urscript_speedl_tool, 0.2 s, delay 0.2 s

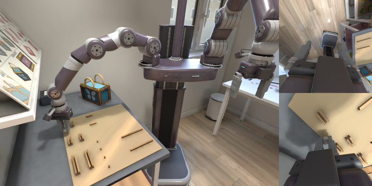R -394 532 617, 0 100 0, 100 0 2, 21. L 416 254 501, 0 100 0, -100 0 -1, 94. Base. Camera 578, 1 45 89, 100 -1 0

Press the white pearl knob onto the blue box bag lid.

speedl(in_tool([0.159, 0.034, -0.187, 0.01, 0.01, -0.41]), a=5) # right
rq_move(255) # right
speedl(in_tool([0.000, 0.000, 0.000, 0.00, 0.00, 0.00]), a=5) # left
rq_move(0) # left
set_base([0.000, 0.000, 0.00])
